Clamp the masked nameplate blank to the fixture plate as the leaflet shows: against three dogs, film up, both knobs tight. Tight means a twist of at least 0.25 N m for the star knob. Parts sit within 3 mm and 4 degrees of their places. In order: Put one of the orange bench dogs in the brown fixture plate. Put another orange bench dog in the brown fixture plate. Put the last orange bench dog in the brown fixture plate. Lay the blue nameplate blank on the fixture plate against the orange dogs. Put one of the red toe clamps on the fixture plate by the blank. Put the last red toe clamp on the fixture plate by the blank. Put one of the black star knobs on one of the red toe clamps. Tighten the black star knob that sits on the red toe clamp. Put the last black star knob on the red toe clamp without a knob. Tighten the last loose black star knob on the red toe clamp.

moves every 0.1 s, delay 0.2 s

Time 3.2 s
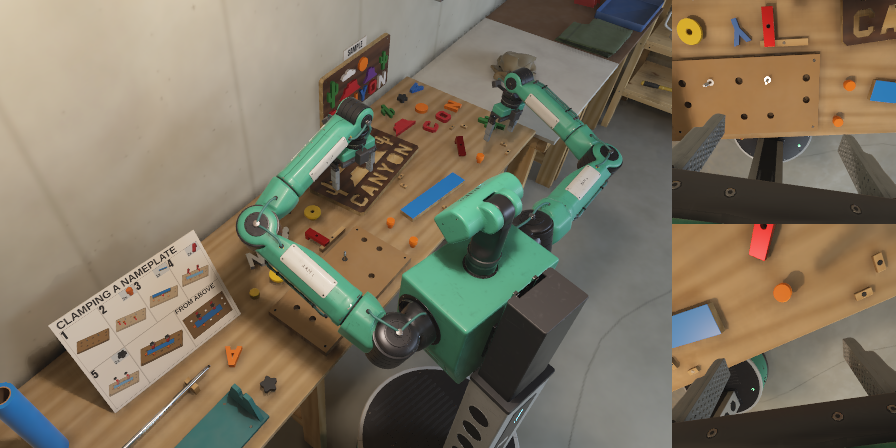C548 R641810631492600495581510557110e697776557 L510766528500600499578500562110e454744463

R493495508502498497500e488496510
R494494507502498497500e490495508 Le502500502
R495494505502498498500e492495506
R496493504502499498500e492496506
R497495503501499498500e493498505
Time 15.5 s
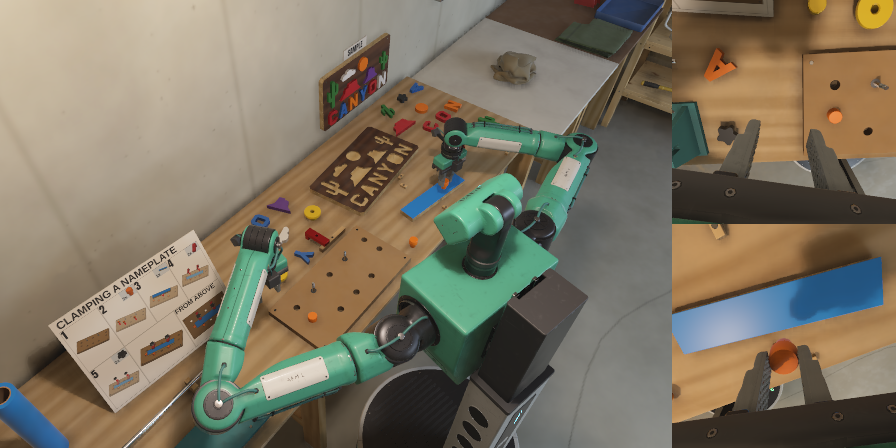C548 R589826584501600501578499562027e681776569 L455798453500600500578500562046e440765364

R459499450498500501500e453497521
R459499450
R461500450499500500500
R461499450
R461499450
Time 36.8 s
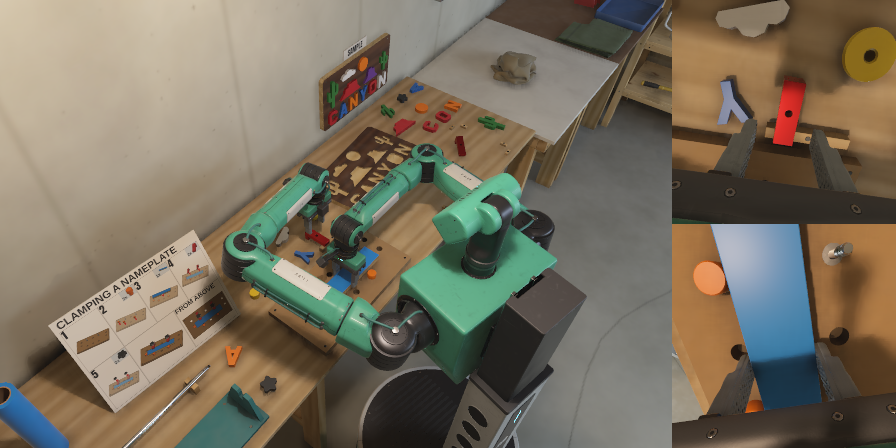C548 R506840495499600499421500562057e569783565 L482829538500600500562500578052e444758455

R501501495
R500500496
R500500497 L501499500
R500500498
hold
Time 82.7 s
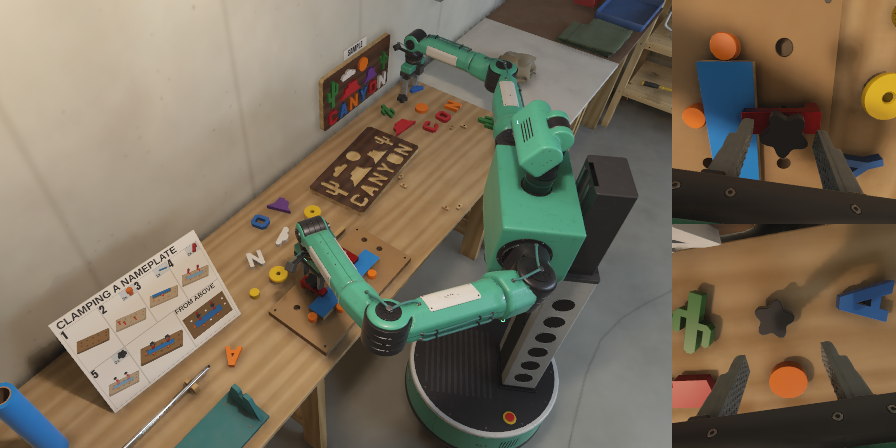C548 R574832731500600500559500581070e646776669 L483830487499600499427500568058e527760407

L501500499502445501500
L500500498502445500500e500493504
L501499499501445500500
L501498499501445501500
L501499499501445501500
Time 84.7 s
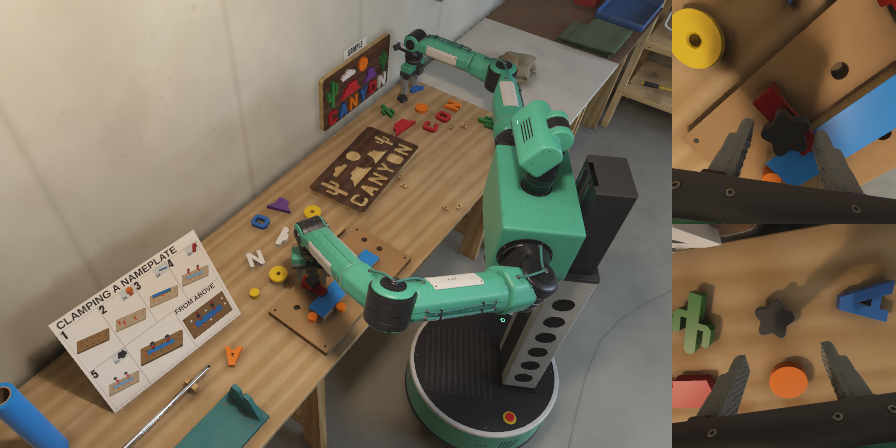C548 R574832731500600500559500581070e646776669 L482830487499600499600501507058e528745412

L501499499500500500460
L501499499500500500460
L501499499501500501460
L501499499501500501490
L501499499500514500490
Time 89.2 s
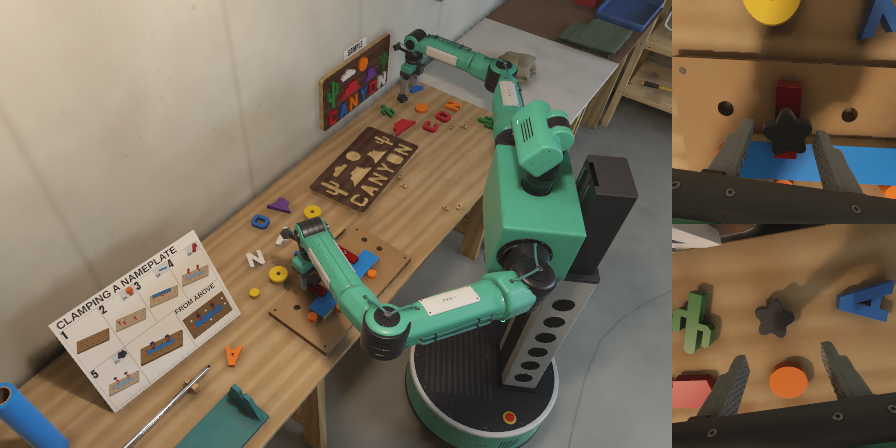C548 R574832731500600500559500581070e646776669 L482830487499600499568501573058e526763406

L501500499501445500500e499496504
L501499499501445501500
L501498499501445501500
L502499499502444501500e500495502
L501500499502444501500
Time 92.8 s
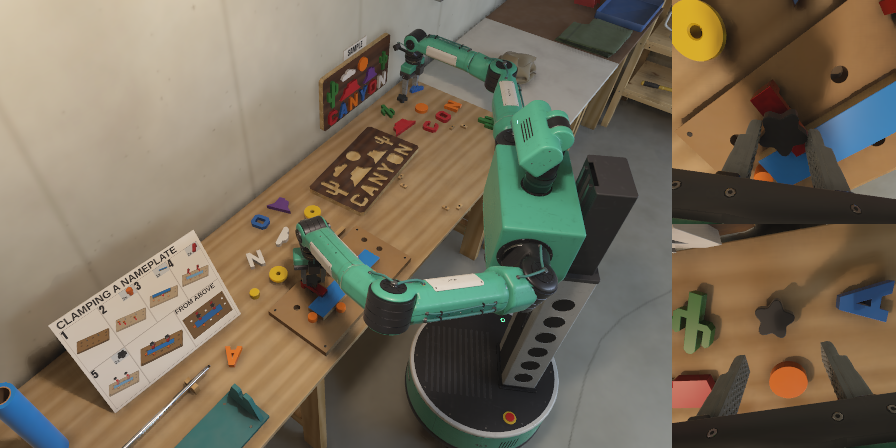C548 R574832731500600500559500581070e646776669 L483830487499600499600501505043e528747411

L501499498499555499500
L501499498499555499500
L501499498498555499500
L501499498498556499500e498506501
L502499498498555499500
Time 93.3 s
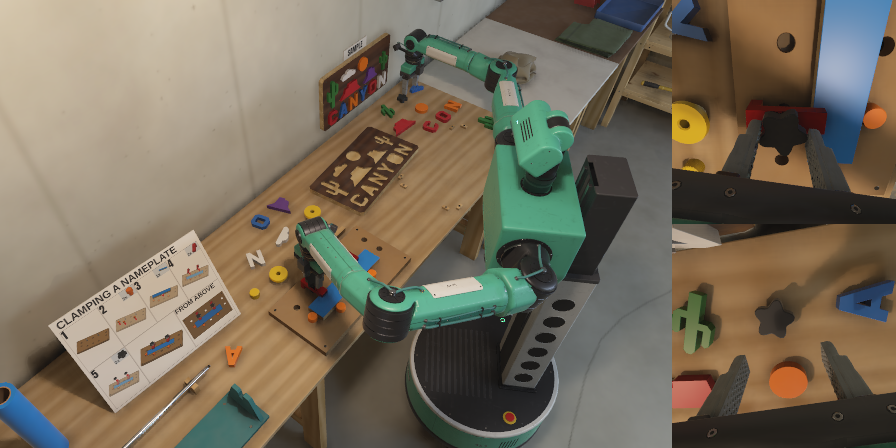C548 R574832731500600500559500581070e646776669 L483830487499600500561501421043e528751409

L502499498498555499500
L502499498498555499500
L502499498497555499500
L502499498497555499500e497504505
L502499498497555499500
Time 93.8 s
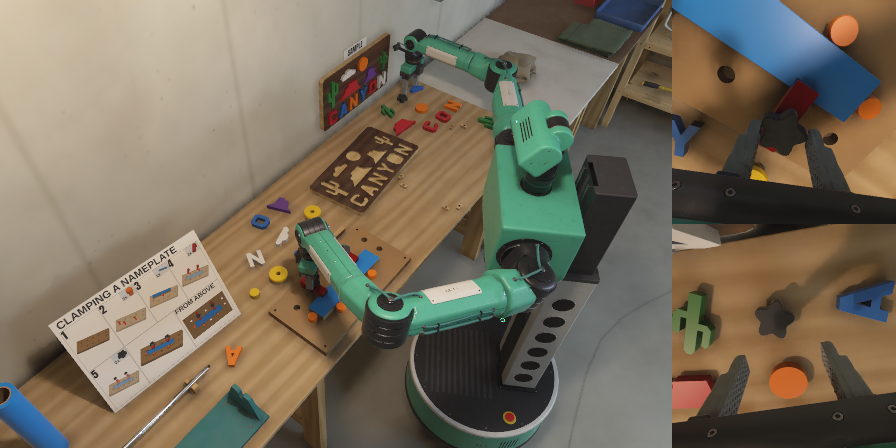C548 R574832731500600500559500581070e646776669 L482830487498600500465500406043e527755407

L502500498497555499500
L502500497497556500500
L502500497498556500500
L502500497498555500500e498503503
L501500497498555500500
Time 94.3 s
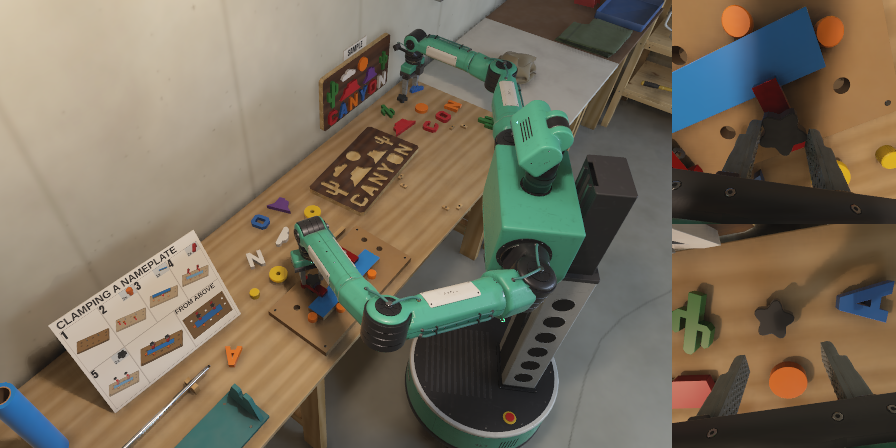C548 R574832731500600500559500581070e646776669 L482830488499600500402499480043e527758407

L501500497497555500500
L501500497498555500500
L501500497498555500500
L501500497498555499500e499502502
L501500497498555499500
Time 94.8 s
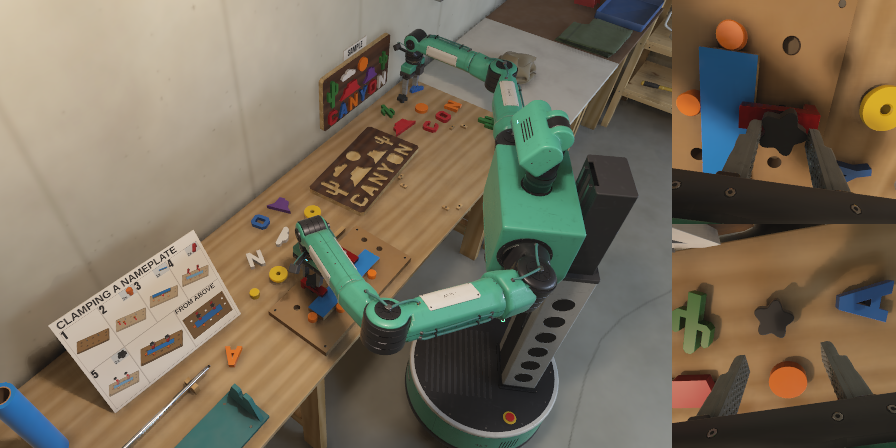C548 R574832731500600500559500581070e646776669 L483830488499600500424499565043e527761407

L501500497497555500500
L501500497497555500500
L501500497497555500500e498501504
L500500497497555500500
L500500498497541500500
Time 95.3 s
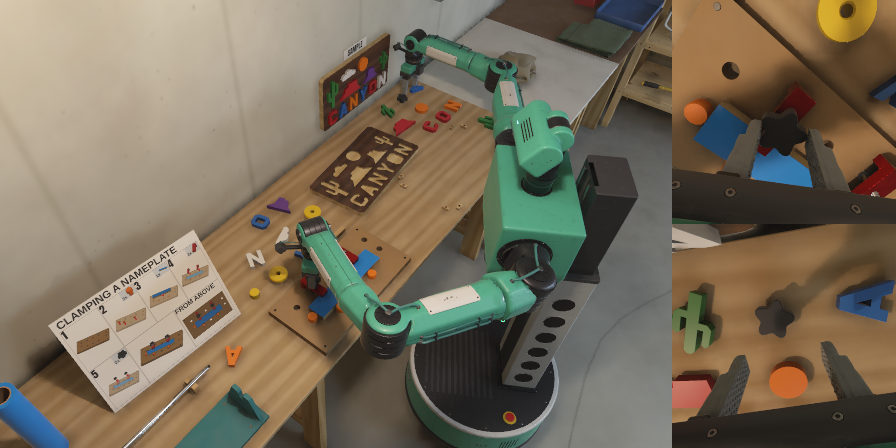C548 R574832731500600500559500581070e646776669 L483830488499600500524500597043e527763406

L500499498498519500500
hold
hold
L500499499499500501515
hold
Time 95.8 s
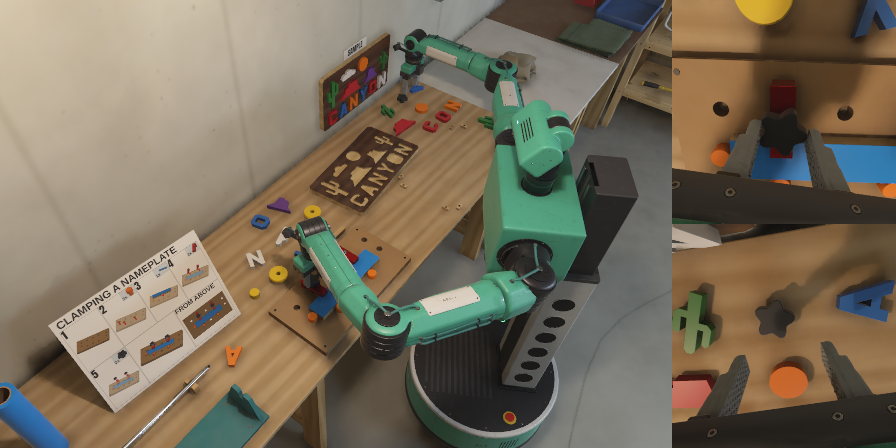C548 R574832731500600500559500581070e646776669 L483831488500600500573500568043e526763406

hold
hold
hold
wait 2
L501500498500487500500
L501500498501467500500
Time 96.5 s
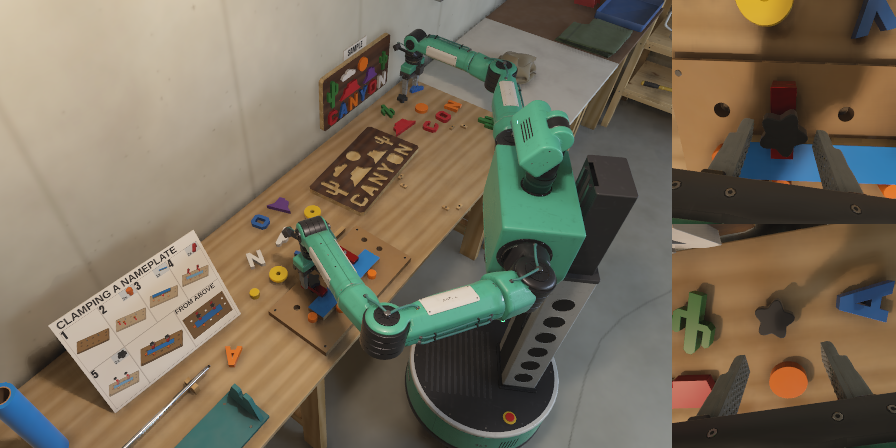C548 R574832731500600500559500581070e646776669 L483831488499600499573501568058e526763406

L501499498501453501500
L501499499501448501500e500495502
L501499499501448501500
L500499499501449501500
L500499498502449501500
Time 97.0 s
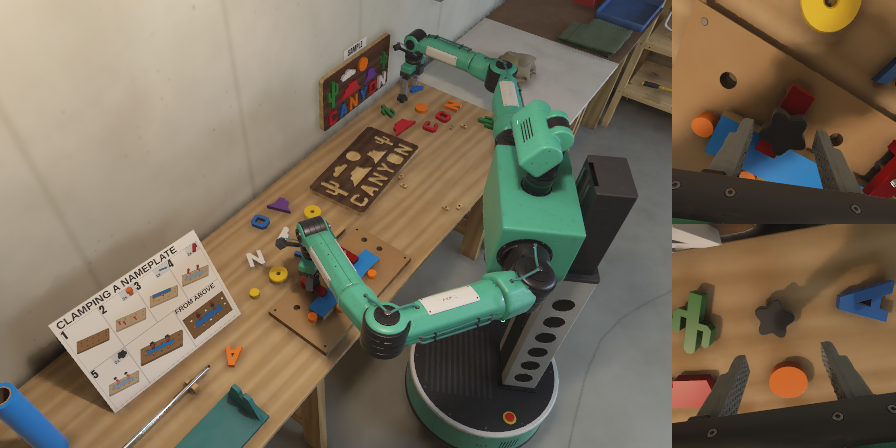C548 R574832731500600500559500581070e646776669 L483831487499600499522501597058e526762407

L500499498502448501500e500494502
L501499498502448500500
L501499499501449500500
L501500499501449501500
L500499499501449501500
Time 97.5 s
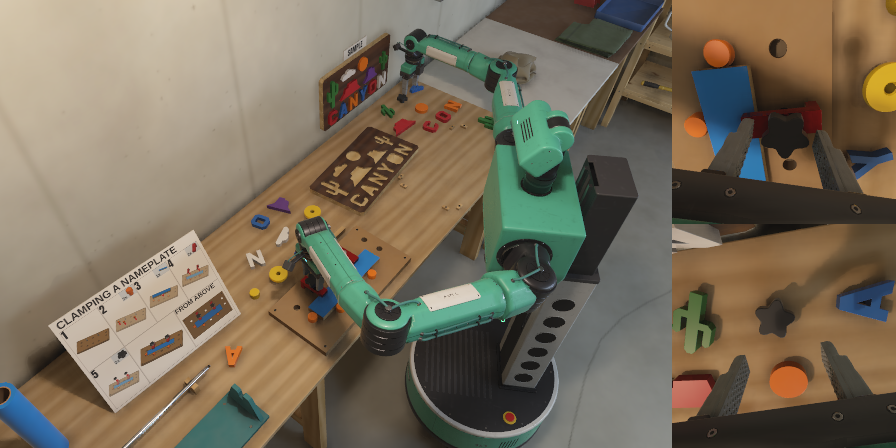C548 R574831731500600500559500581070e646776669 L483830487499600499434500575058e527760407

L500499498502449501500e500495502
L501499498502448501500
L501499499501448501500
L501499499501449500500
L501499499501449500500e500493504
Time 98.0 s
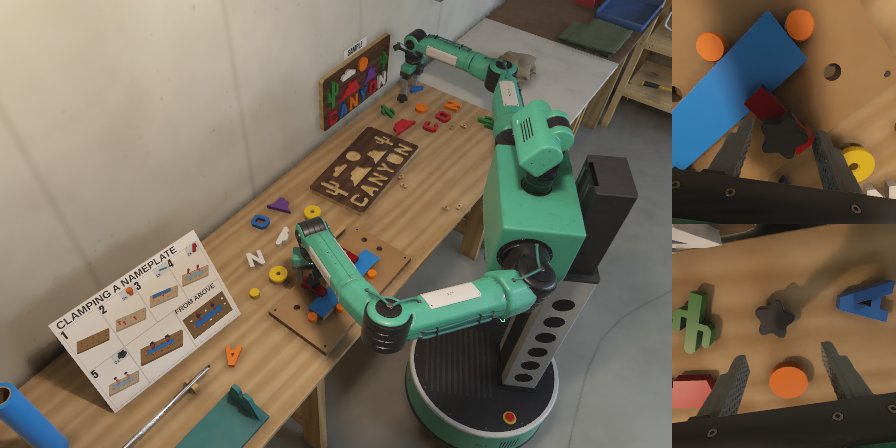C548 R574832731500600500559500581070e646776669 L483831487499600499400499491058e527758407

L501500498501448500500
L500499498501449501500
L501499498501449501500
L501499499501462501500
L501499499501482500500
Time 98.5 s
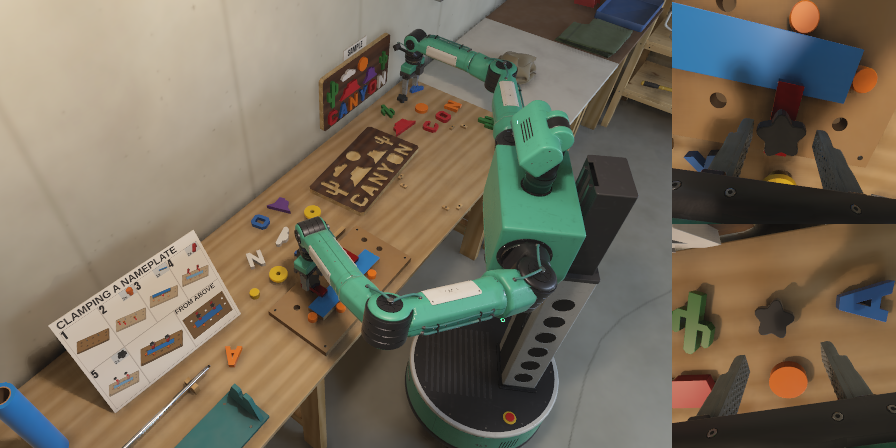C548 R574832731500600500559500581070e646776669 L483831487499600499449499414058e527755408

hold
L501499499500500500460
L501499499500500500460
L501499499500500500460
L500499498500500501490
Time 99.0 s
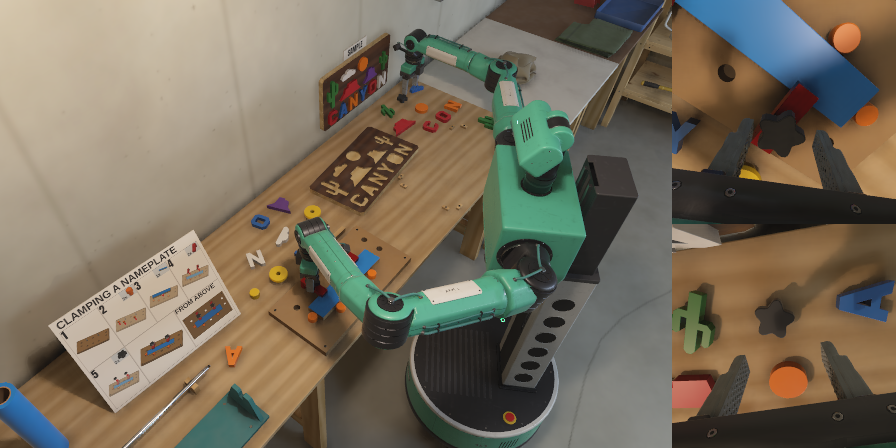C548 R574832731500600500559500581070e646776669 L483831487499600499481499402050e527755408

L500499498500500501490
L500499498499514500490e499499503
L499499498499535500500
L499499499499549500500
L499499499499553500500
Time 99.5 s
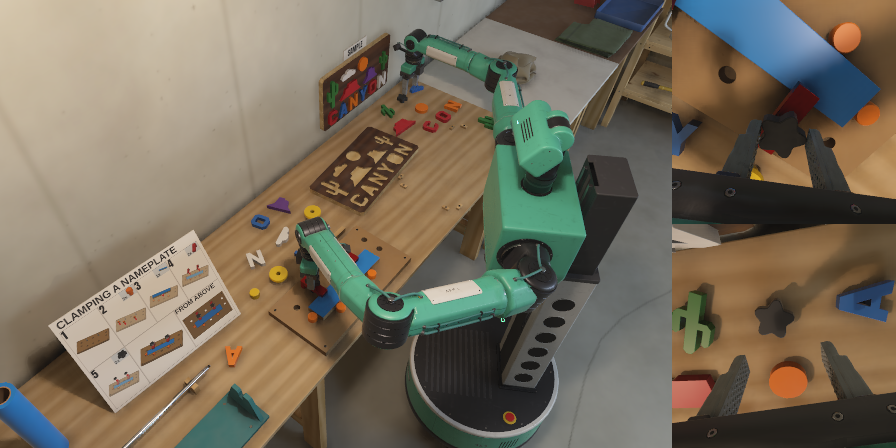C548 R574832731500600500559500581070e646776669 L483831487499600500474500403043e527755408

L499499499498553500500e498504503
L500499499498553500500
L500499499499553500500
L500499500499554500500
L501499500499554500500e498503503
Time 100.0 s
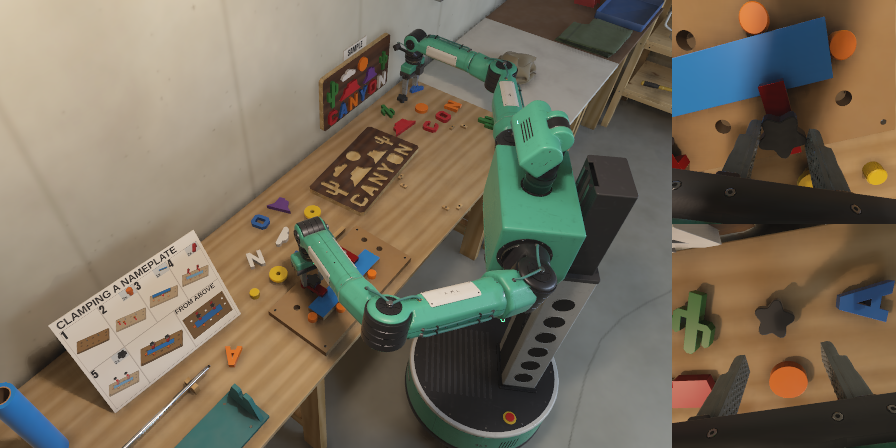C548 R574832731500600500559500581070e646776669 L482831487500600499407500463043e527757408

L501499500499553500500
L502499500499553500500
L502499499499553499500
L502499499498553499500e498504503
L503499499498553499500
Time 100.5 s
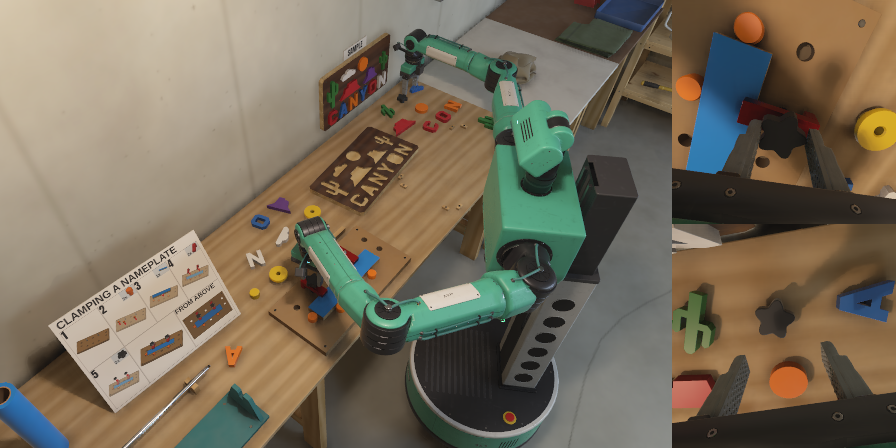C548 R574832731500600500559500581070e646776669 L482831488499600500417499556043e527760407

L503499499498553499500
L503499498497553499500
L503499498497554499500e498502504
L503499497497554500500
L503499497497540500500
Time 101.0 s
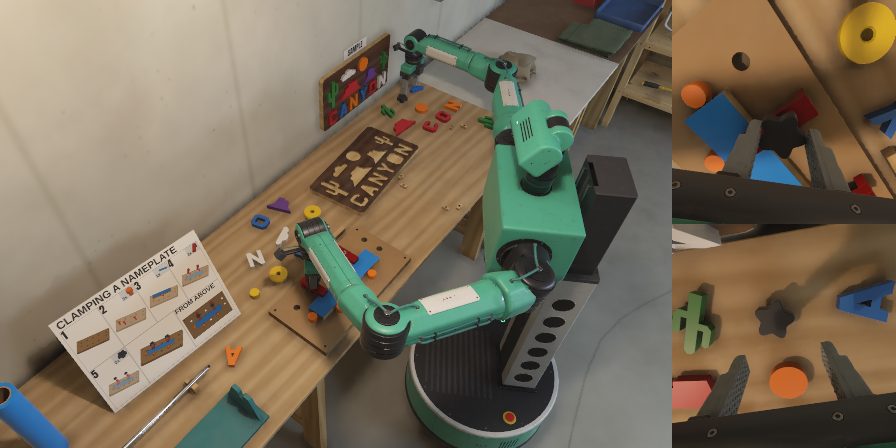C548 R574832731500600500559500581070e646776669 L482831488499600501499499600043e527763406

L502499497498520500500
hold
hold
R499499499
R493506502500501500500
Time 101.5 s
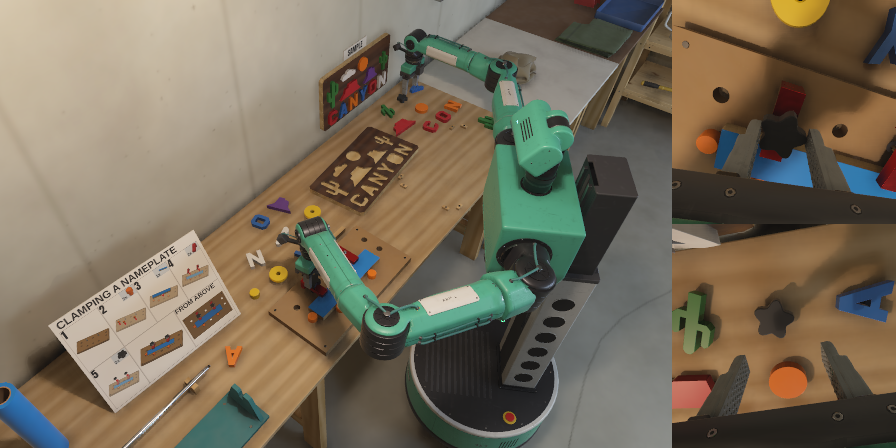C548 R574832731500600500559500581070e646776669 L483831488499600500552500586043e526764406

R487514505501502500500
R486522506501502500500
R490525504
R495522501500501500500
R499515500500501500460 L502499497499501500519
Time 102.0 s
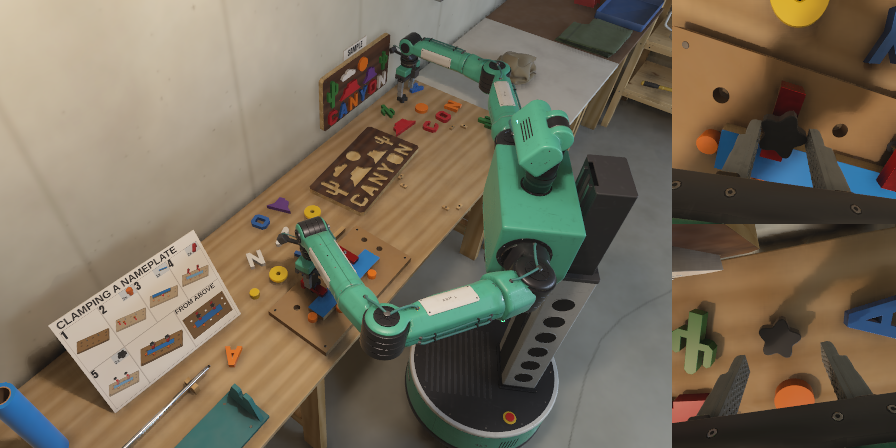C548 R570838733500600500561500579070e640777670 L483831488499600500552500586043e526764406

R500507499501500501460
R501501499501500501460 L501499498
R502498499500500500460
R501497499500500500490 L501498500
R500489499500500500490 L502492498
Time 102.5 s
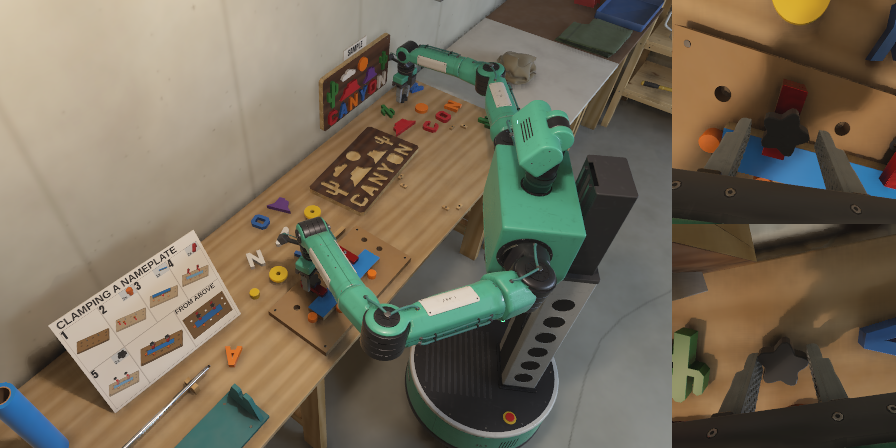C548 R568845733500600501561500579043e637778670 L483831487499600500553501585062e527764406

R501478498500500500490 L505483494500499500500
R501464495500498500500 L513476484500497500500
R499454490500495500500 L523472473500495500500e516486473
R495459477500487500500 L531473461500494500500e524485462
R491471463500479500500 L537477455500493500500
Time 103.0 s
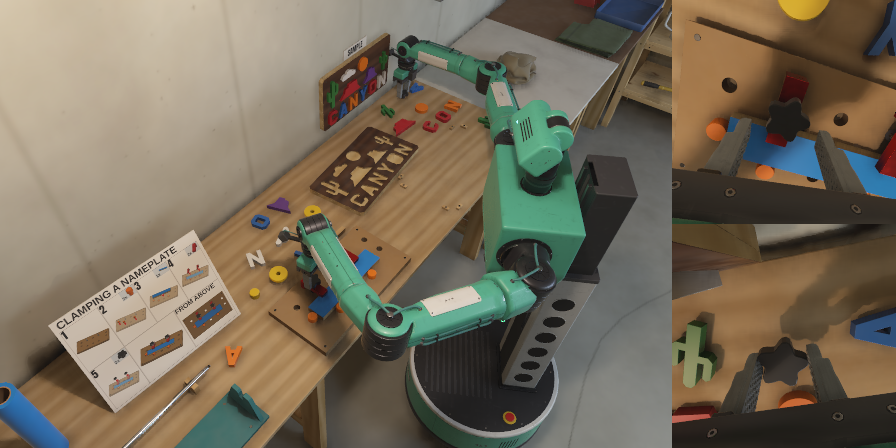C548 R568837733500600500561500580043e638777670 L485825485499600499551501586062e528761403

R487485449500470500500 L539479452500491500500
R485493440500464500500 L540479451500491499500
R484498436500462500500 L540479451500491499500
R483499435500462500500 L540479451500491499500
R483499435499461500500 L540479451500492499500e547503461
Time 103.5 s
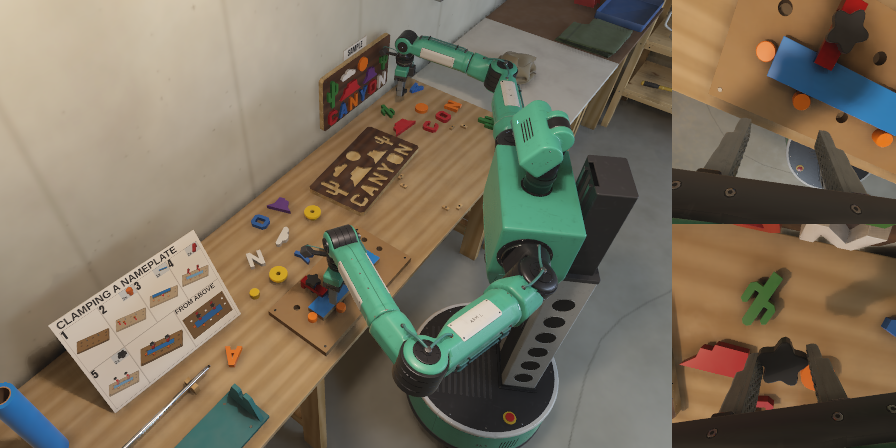C548 R563824713500600501522499597043e646775669 L504813463499600499539501592062e545756380

R483499435499461499500 L540480452500492499500
R483499435499462499500 L539480454500492499500
R483499435500462500500 L535481456499492499500
R483499435500461500500 L527486466499494499500
R483500435499461500500 L518491478500496500500
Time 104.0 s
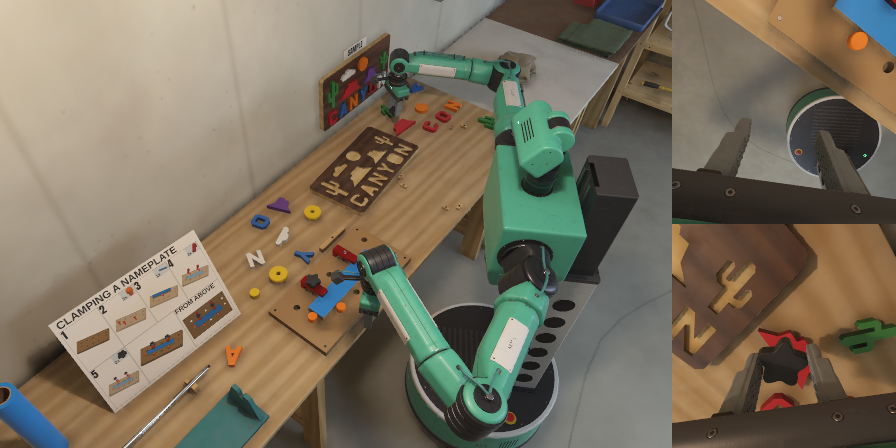C548 R554824680500600501455499589043e647775669 L524802438499600500525500597062e570760359

R483500436499462500500 L509495489
R483500437499462500500e469501501 L504498496499499499500e502501499
R484499436500462500500 Le499497500
R483498436500462500500
R484499436499462500500
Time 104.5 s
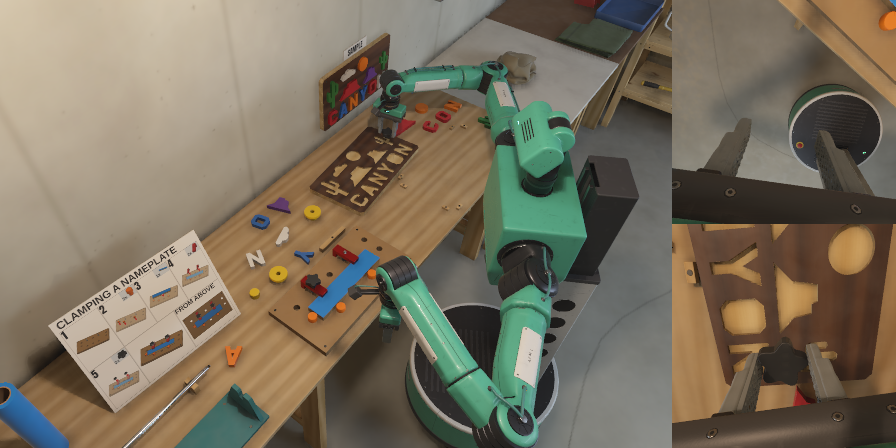C548 R545824646500600501408500538043e635777670 L532797428500600499518501598062e581764353

R484499436499462500500
R484499437500462500500
R484499437500462500500e447502487
R484498437499462500500e446500483
R484498436499462501500e443501477
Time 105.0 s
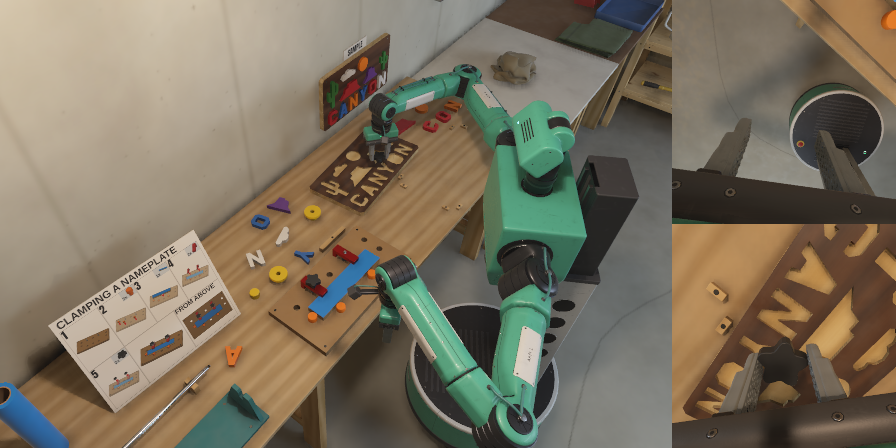C548 R536824612500600501405501469043e611779667 L532798428500600499518501598062e581764353

R485499436499462501500e444503474
R485499437499462500500
R484498437500462500500
R484498437500463501500
R484499437499462501500
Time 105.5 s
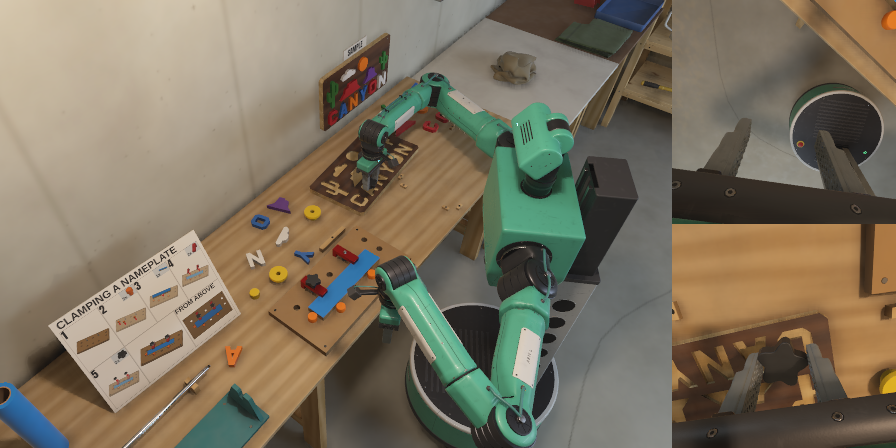C548 R527823579500600501448501415043e581780654 L532798428500600499518501598062e581765354

R484499438499462501500e455498454
R484498437499462501500
R485498438499463501500
R486501442499465500500
R486502448499468501500
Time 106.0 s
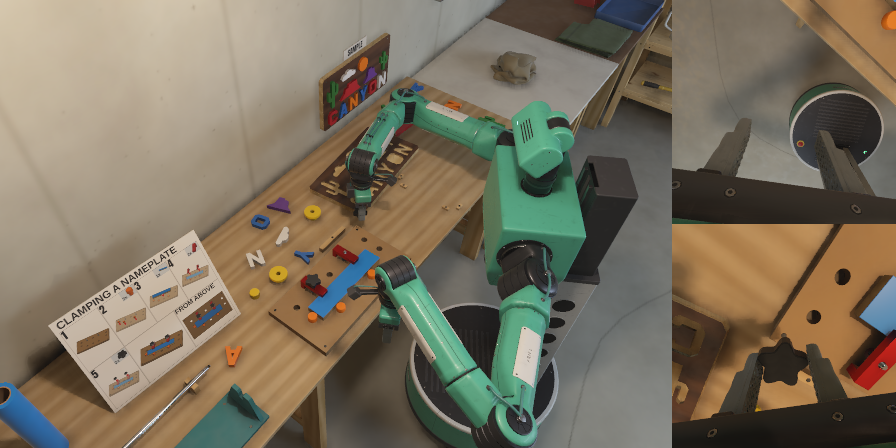C548 R518823545500600501515501401043e555779630 L532798428500600499518501598062e581763353

R490503462499477501500 L501498501
R495503478499486501500
R498502492499493501500
hold
hold
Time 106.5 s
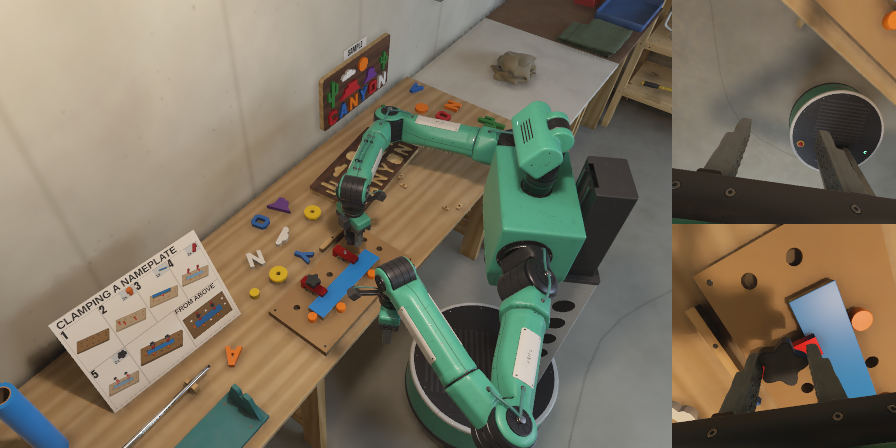C548 R512824521500600501560501420043e543780609 L532798428500600499518501598062e581764353

R501499501
hold
hold
R502499502 L501499502
R502500503 L501498503
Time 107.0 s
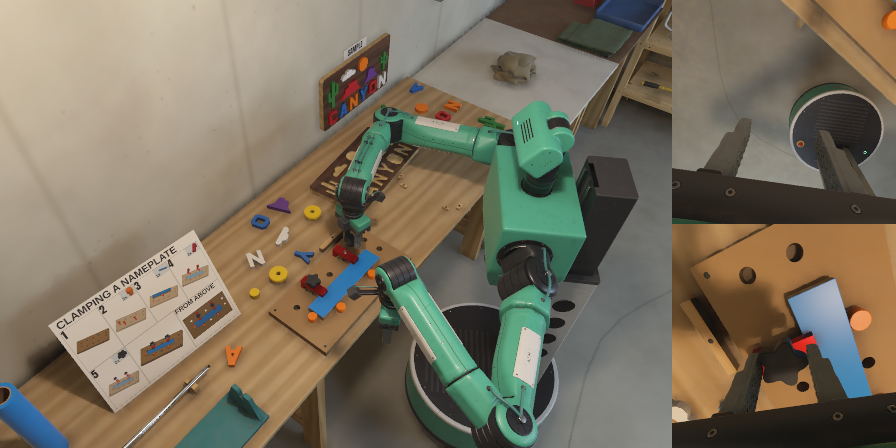C548 R512824521500600500562500422043e543781609 L532798428500600499518501598062e582764353

hold
hold
hold
R496502497
R491505494500500499500
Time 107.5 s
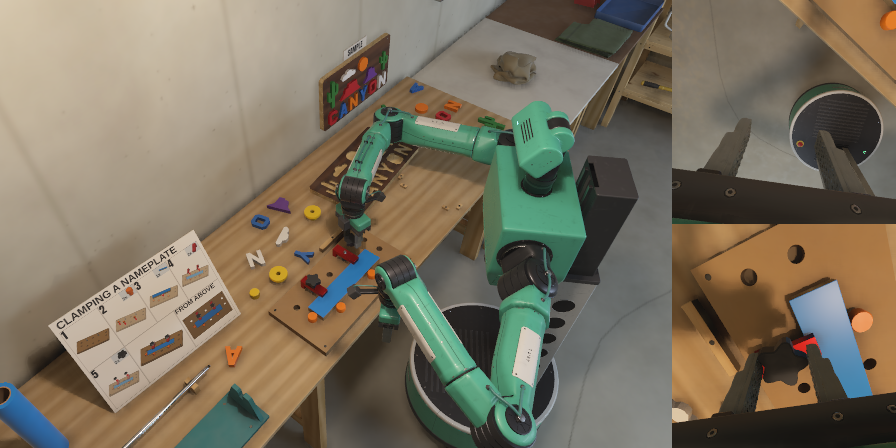C548 R512825522500600500562500422043e543781609 L532797428500600499518501598062e581763354

R489509493
R491512494
R495511497
R499507500499504501500e500501500
R501503500500524500500 L502499501
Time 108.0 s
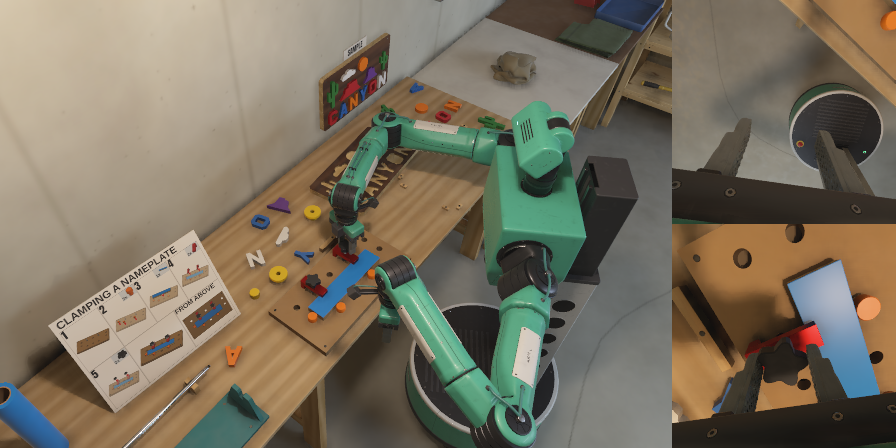C548 R507829518501600501562500422043e542783605 L532798428500600499518501598062e581763354

R501502500500544500500
R501502500500555499500
R500502500500558499500
R500502501501558499500e500504499
R500502501501558498500
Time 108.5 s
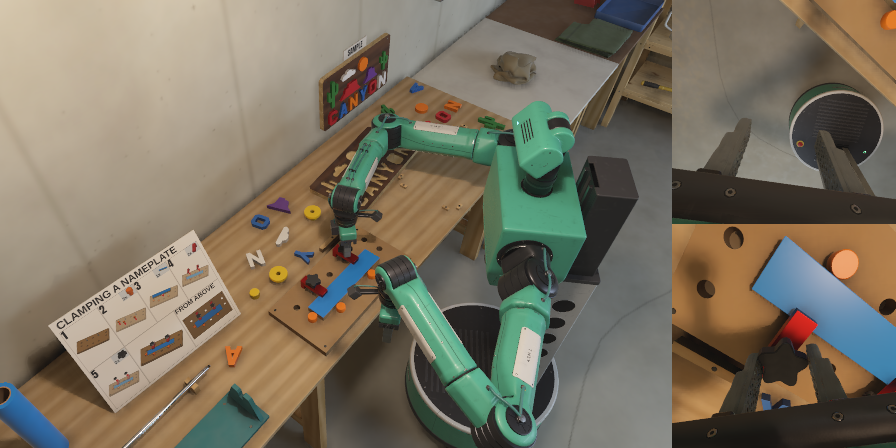C548 R507830518500600500504500400043e541784605 L532798428500600499518501598062e581763354

R500502501501557498500
R500502502501558498500
R500502502501558498500e500503499
R501502503501557498500
R501502503501557498500
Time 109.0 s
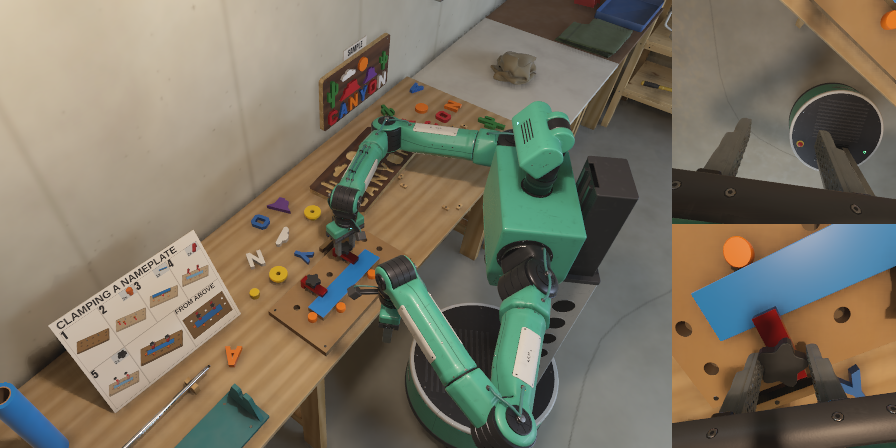C548 R506830517499600500416499446043e541786604 L532798428500600499518501598062e581763354

R501502503500558497500
R501502503500558497500e500506498
R502502503500557497500
R502502503500558498500
R503502503500558497500
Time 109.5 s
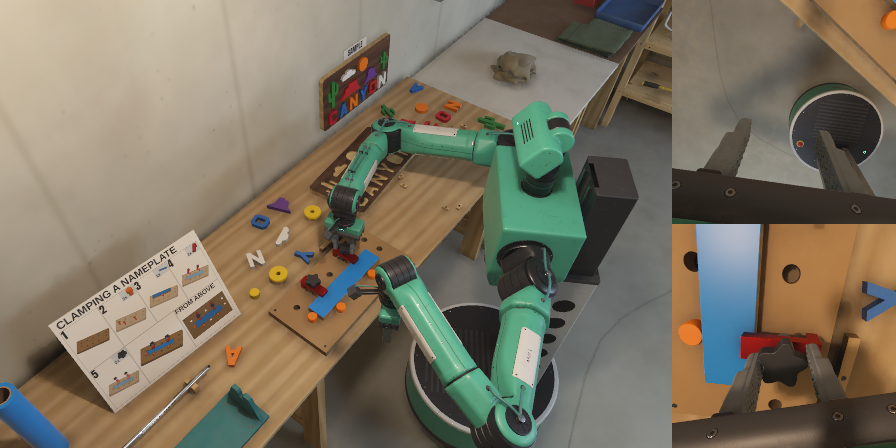C548 R505830518499600500411499545043e542788604 L532798428500600499518501598062e581763354

R503502503500557497500e500505498
R503502503500557497500
R503502503500558498500
R503502503500558498500
R504502502500558498500e501507500
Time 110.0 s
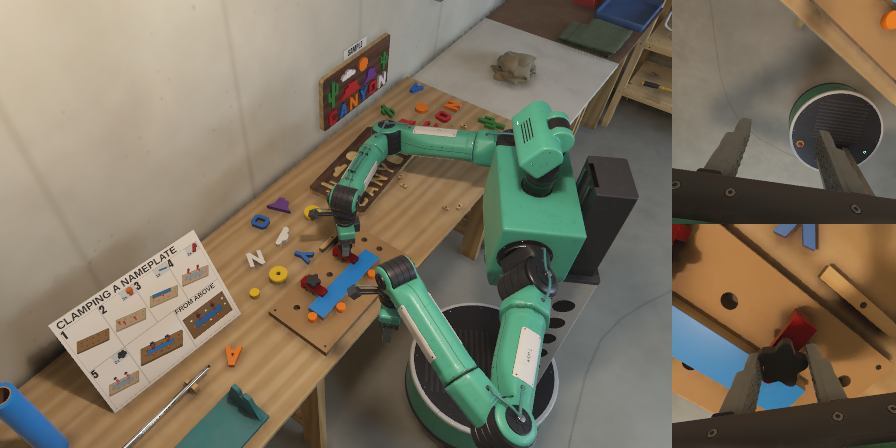C548 R505830518499600500483500599043e542790604 L532798428500600499518501598062e581763354

R504502502500557498500
R504502502500557498500
R504502501500558498500e499496499
R503502501501558498500e499489502
R503501501501554497500
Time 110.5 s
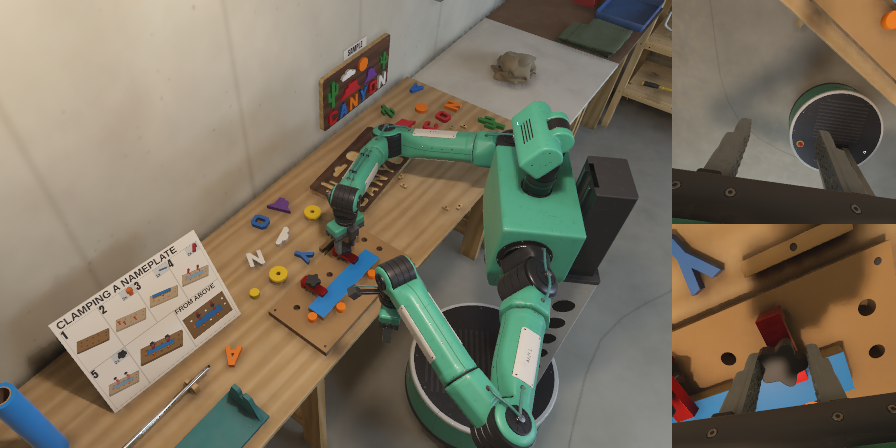C548 R506830519499600500577501564043e542793604 L532798428500600499518501598062e581763354

R502498501500534498500
R502495501500513498500
hold
hold
hold
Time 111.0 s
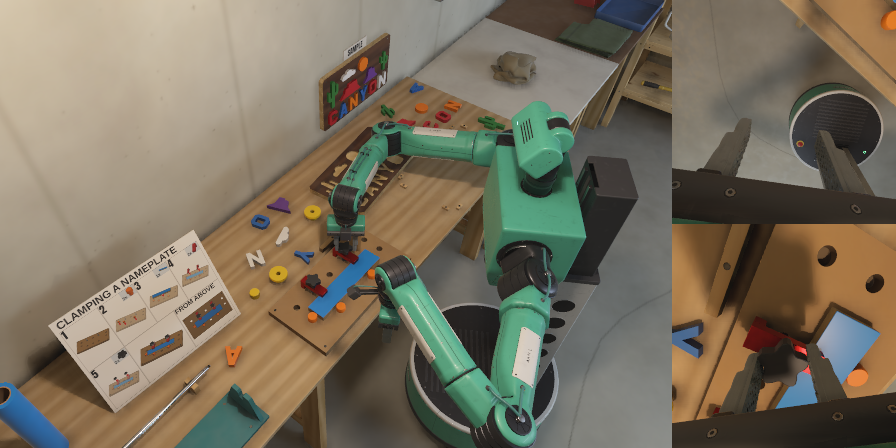C548 R507830519500600500600500498043e542791604 L532798428500600499518501598062e581763354

R502499501500500500500
hold
hold
hold
R501499501
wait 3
R501499501500500500515
hold
hold
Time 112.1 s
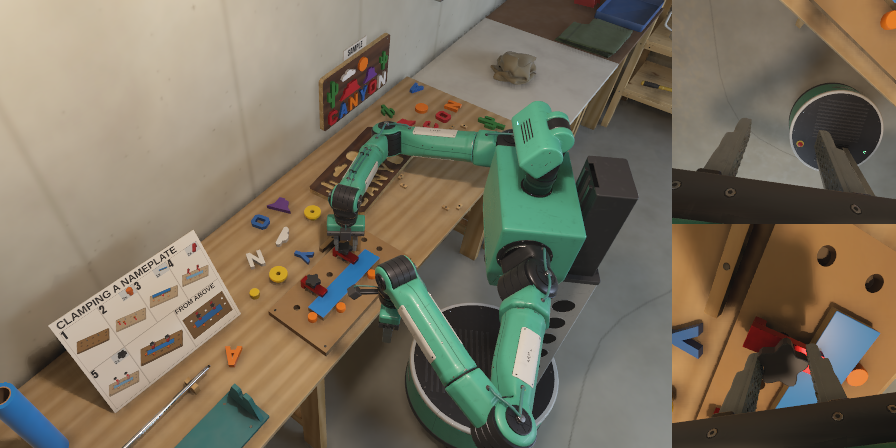C548 R507830519500600500600500498043e542791604 L532798428500600499518501598062e581763353

hold
R502499501500495500500
R502497501500476500500
R501496501499456500500
R501497500499446501500
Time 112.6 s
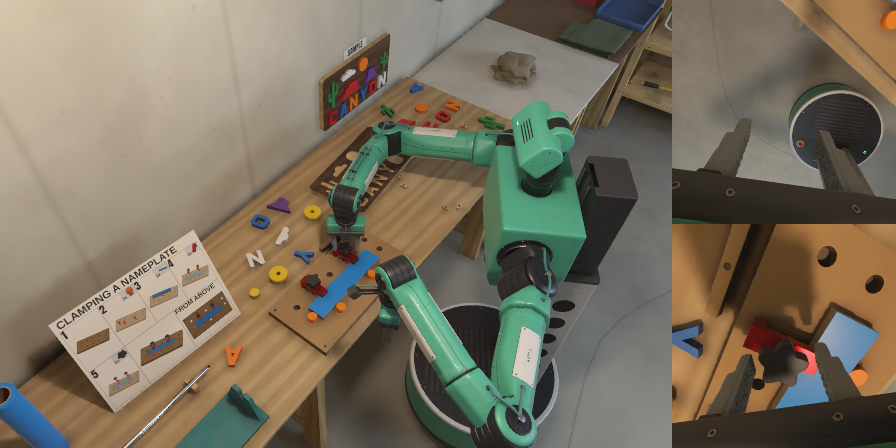C548 R507830519500600500600500498058e542791604 L532798428500600499518501598062e581763354

R501499500499445501500e499493500
R501499501499445501500
R500499501499445501500
R501499501499445501500
R501499500500445501500e499495499
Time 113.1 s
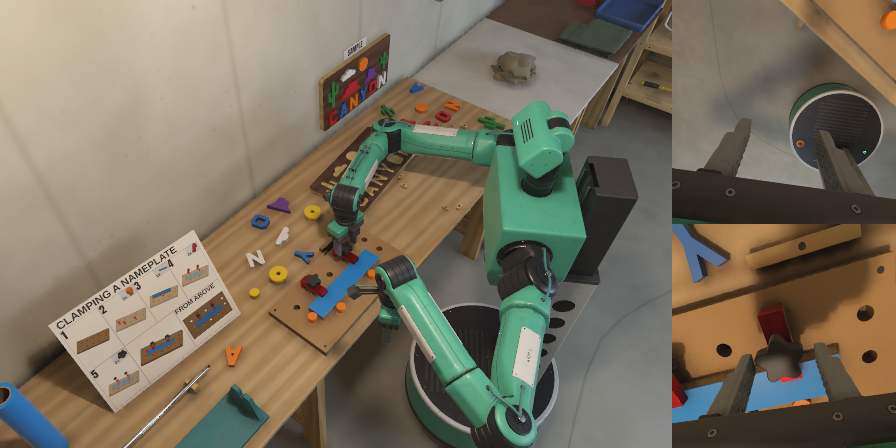C548 R507829519500600500561500579058e542788605 L532798428500600499518501598062e581763354

R501499501500445501500
R501499501499445501500
R501500501499445501500e500496501
R501500500499445501500
R501499500499444501500
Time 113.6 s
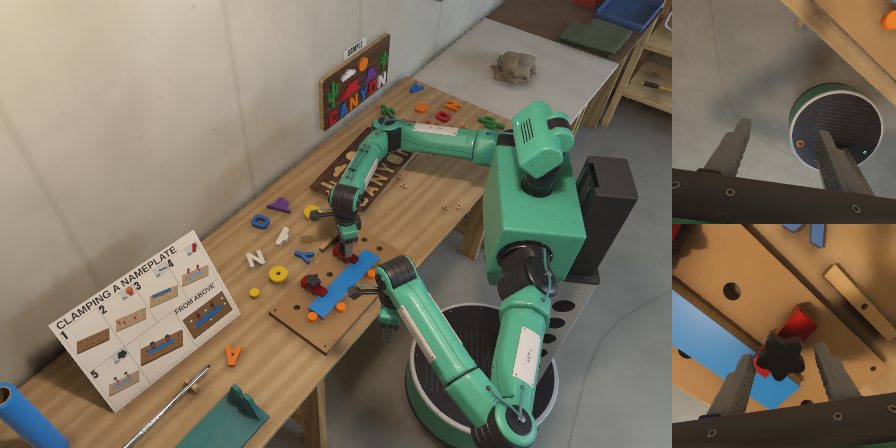C548 R507829519500600500466500594058e542787605 L532798428500600499518501598062e581763353

R501499501499445501500
R500499501499445501500e499495499
R500499501499445501500
R501499500499445502500
R501499500499445502500
